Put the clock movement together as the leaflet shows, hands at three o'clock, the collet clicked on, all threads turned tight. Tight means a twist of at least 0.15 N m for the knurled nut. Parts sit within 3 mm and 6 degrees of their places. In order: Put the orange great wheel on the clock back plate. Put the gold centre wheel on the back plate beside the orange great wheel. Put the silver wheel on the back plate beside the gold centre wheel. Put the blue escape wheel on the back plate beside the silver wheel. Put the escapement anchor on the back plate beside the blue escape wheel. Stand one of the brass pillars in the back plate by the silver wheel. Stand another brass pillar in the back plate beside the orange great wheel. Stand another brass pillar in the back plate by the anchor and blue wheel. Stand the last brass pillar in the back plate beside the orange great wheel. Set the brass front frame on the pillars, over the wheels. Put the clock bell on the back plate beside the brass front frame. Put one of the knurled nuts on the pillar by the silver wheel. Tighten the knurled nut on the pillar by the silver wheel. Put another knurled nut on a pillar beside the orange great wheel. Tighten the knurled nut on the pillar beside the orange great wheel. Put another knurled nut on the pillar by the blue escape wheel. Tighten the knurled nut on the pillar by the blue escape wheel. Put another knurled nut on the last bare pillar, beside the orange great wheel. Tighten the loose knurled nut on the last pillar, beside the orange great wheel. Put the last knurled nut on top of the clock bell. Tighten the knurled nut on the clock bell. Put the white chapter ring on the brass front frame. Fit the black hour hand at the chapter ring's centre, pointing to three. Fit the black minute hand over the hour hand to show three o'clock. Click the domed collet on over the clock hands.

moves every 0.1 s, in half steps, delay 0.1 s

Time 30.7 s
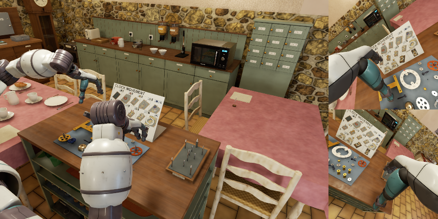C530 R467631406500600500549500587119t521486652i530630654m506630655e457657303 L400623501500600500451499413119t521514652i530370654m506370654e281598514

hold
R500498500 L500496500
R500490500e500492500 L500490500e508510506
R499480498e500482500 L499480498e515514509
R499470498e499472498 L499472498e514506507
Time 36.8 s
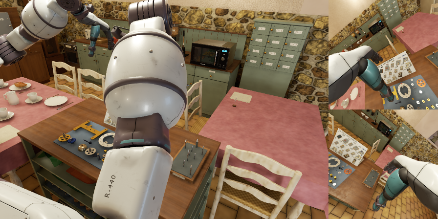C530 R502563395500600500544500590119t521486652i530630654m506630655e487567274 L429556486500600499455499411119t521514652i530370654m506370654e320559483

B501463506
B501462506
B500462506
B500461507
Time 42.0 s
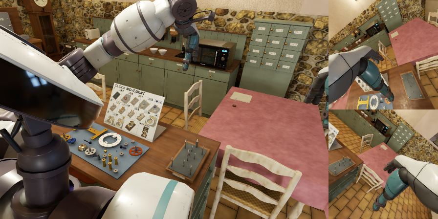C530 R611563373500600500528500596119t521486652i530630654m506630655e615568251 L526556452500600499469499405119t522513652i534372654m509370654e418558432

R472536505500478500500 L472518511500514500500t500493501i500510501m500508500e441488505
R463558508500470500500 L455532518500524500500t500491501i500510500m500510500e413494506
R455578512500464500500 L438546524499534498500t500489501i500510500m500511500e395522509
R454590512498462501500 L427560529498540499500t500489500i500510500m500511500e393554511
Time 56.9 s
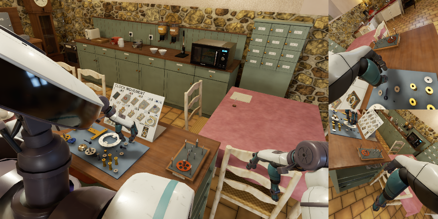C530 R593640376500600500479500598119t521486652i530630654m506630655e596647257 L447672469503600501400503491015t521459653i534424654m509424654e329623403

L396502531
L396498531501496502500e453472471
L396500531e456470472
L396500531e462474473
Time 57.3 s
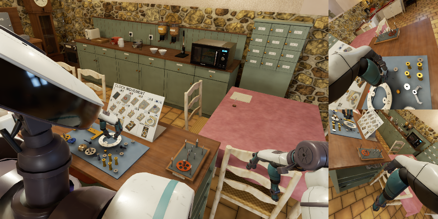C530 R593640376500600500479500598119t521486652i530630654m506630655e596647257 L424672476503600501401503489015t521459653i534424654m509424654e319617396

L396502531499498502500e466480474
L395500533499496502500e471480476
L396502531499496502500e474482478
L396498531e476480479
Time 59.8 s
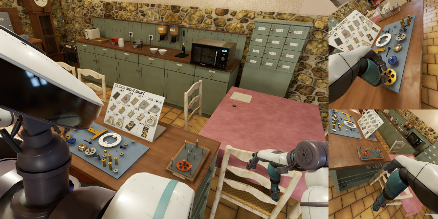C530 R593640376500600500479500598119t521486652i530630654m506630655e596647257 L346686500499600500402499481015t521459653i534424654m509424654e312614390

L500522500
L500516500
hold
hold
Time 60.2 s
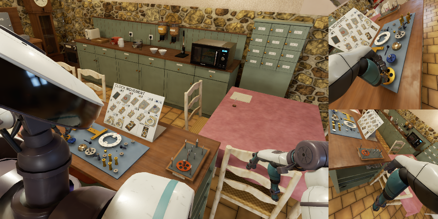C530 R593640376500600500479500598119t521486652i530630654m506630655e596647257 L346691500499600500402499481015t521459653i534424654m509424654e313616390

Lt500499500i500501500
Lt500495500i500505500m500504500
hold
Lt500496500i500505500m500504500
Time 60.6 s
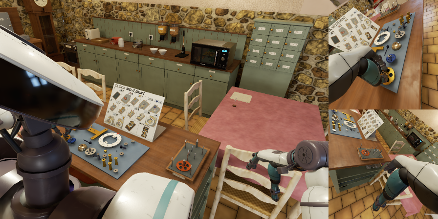C530 R593640376500600500479500598119t521486652i530630654m506630655e596647257 L346691500499600500402499481011t521457653i534426655m509426654e313616390

Lt500496500i500505500m500504500
Lt500496500i500505500m500504500
Lt500501500i499506500m500504500
Lm500505500
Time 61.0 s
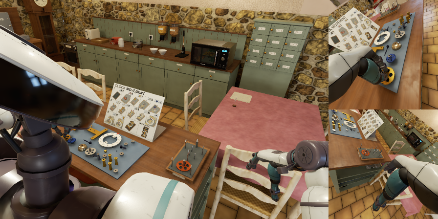C530 R593640376500600500479500598119t521486652i530630654m506630655e596647257 L346690500499600500402499481003t521454654i534431655m509430654e313616390

Lm500505500
Lt501495499m500500499
Lt501491498i499504499m500500499
hold
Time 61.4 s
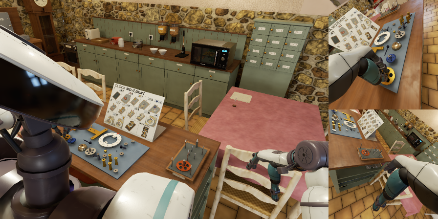C530 R593640376500600500479500598119t521486652i530630654m506630655e596647257 L346690500499600500402499481002t521456654i534434655m509432654e313616390

Lt501492498i499504498m500502499
L501494502
L501486502i499504498
L500464500
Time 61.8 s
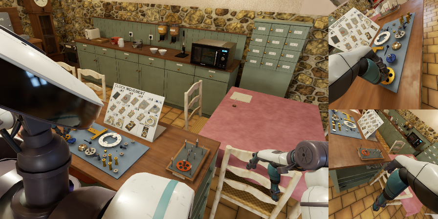C530 R593640376500600500479500598119t521486652i530630654m506630655e596647257 L346690500499600500402499481001t521454653i534433655m509431654e313616390

L504444499
L517428495500502500500
L537424490498504501500e487470497
L560426484498506501500e489472499
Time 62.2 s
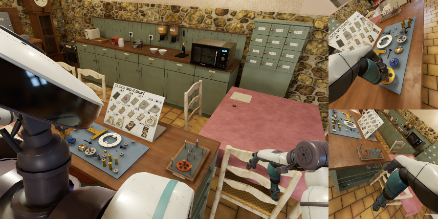C530 R593640376500600500479500598119t521486652i530630654m506630655e597647257 L348678499499600501402499482001t521454653i534433655m509432654e310610389

L580430481498508499500e496482501
L590438481499510498500e502488506
L594450480499510498500e507494511
L599470476498510499500e512502513
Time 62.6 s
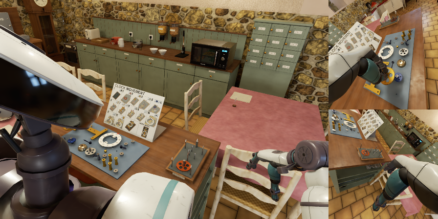C530 R593640376500600500479500598119t521486652i530630654m506630655e596647257 L365664495499600500401499488001t521454653i534433655m509432654e310607390

L603486475498510499500e517510516
L605498475499512498500e522516519
L606498477499512498500e526516522
L606498477499510498500e529516525
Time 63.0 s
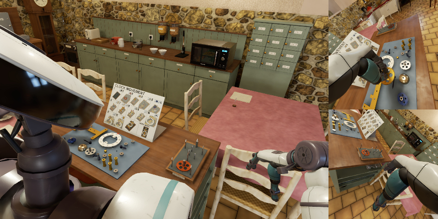C530 R593640376500600500479500598119t521486652i530630654m506630655e597647257 L387661490499600500400499496001t521454653i534433655m509432654e314610394

L606500477499510498500e532518527
L605500475499512498500e536520528
L605498475499512498500e541520531
L605498475499510498500e543518532
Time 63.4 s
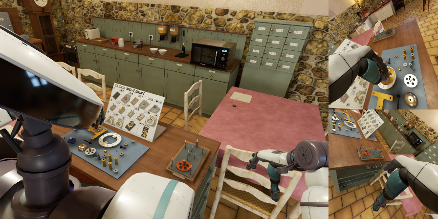C530 R593640376500600500479500598119t521486652i530630654m506630655e597647257 L410661485500600499400500505001t521454653i534433655m509431654e322614400

L605500475499510498500e546518534
L605498475499512498500e550518534
L605500475499512498500e555520535
L606498477499512498500e559518534
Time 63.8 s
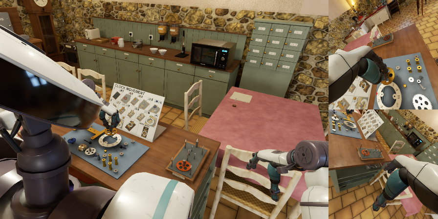C530 R593640376500600500479500598119t521486652i530630654m506630655e597647257 L433661479500600499401500513001t521454653i534433655m509431654e333618408

L606500477499510498500e562516533
L605498475499510498500e564516533
L605500475499512498500e569516534
L605500475499512498500e571514533
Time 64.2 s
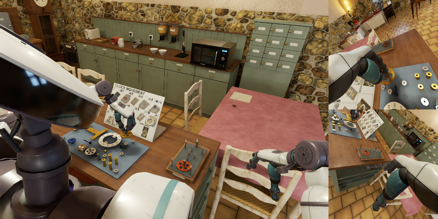C530 R593640376500600500479500598119t521486652i530630654m506630655e597647257 L455661474501600498402501521001t521454653i534433655m509431654e347621415

L606496477499510498500
L605498475499510498500
L605500475500512500500
L605500475502512499500
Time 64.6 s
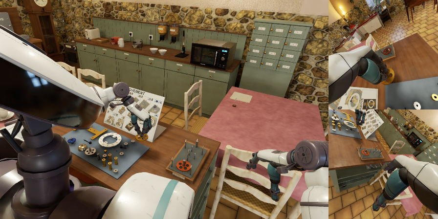C530 R593640376500600500479500598119t521486652i530630654m506630655e597647257 L475661469501600497404502528001t521454653i534433655m509431654e359623420

L605498475501510498500e582502522
L605498475499510498500e584498520
L604498477499510498500e589498518
L605502475501512498500e592502513
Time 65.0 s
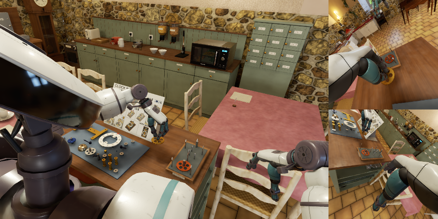C530 R593640376500600500479500598119t521486652i530630654m506630655e597647257 L500661463501600497407502537001t521454653i534433655m509431654e383624426

L605500475501512498500e594498511
L605496475501510498500
L603498475499510498500
L591502476499510498500
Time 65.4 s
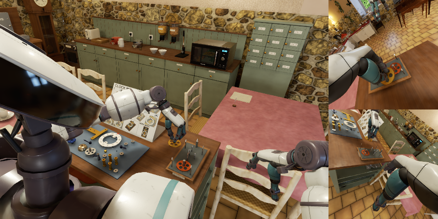C530 R593640376500600500479500598119t521486652i530630654m506630655e597647257 L523661458502600497410503544001t521454653i534433655m509431654e404623427

L574506483502508499500
L545512488502504499500
L517514495
L500512500
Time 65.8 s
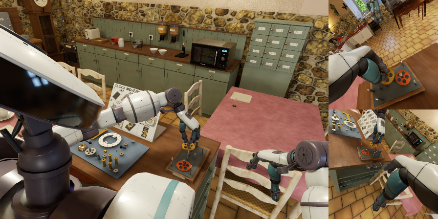C530 R594641376500600500479500598119t521486652i530630654m506630655e597647257 L536663455502600496413503549001t521453653i534433655m509431654e415624426

R498498501
hold
hold
hold
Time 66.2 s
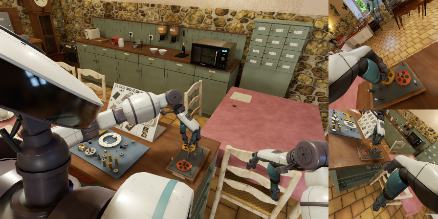C530 R593640376500600500479500598119t521486652i530630654m506630655e597647257 L536664455502600497413504548001t521453653i534433655m509431654e414624426

hold
L500498500
hold
hold
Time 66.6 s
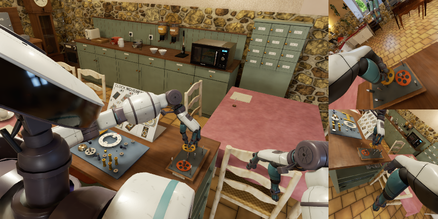C530 R593640376500600500479500598119t521486652i530630654m506630655e597647257 L536664455502600497413504548001t521453653i534433655m509431654e414624426

L501500498502500499500
L501502496504500499500
L499506498
L498510501
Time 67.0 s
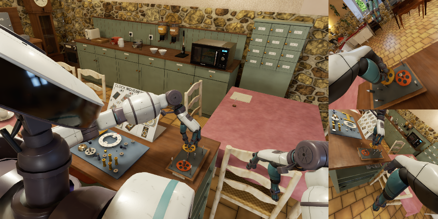C530 R593640376500600500479500598119t521486652i530630654m506630655e597647257 L537664454503600498413503549001t521453653i534433655m509431654e414625426

L500510500e496498501
L500510500
hold
hold
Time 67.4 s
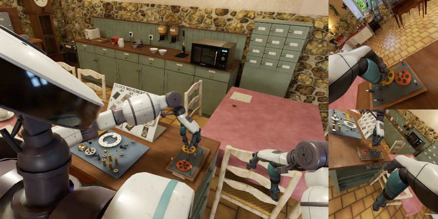C530 R593640376500600500479500598119t521486652i530630654m506630655e597647257 L536667454503600498413503548001t521453653i534433655m509431654e413625426

hold
hold
hold
L500504500
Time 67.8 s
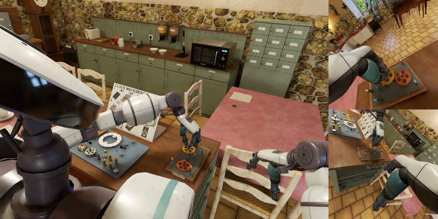C530 R593640376500600500479500598119t521486652i530630654m506630655e597647257 L536667454503600498413503548001t521453653i534433655m509431654e413625426

L500508500502500499500
L500518500
L500526500
L500532500
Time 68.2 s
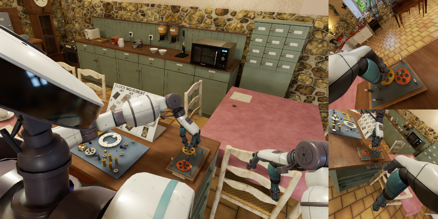C530 R593640376500600500479500598119t521486652i530630654m506630655e597647257 L536670454503600499413503548001t521453653i534433655m509431654e413627425

L500532500
L500532500
L500530500
L500530500
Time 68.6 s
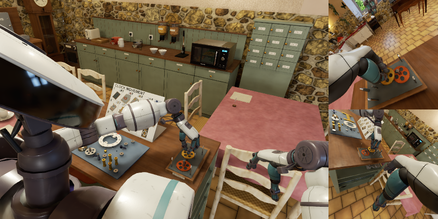C530 R593640376500600500479500598119t521486652i530630654m506630655e597647257 L536677454503600499413503549001t521453653i534433655m509431654e414630423

L500530500
L500532500
L502528499
L500520500
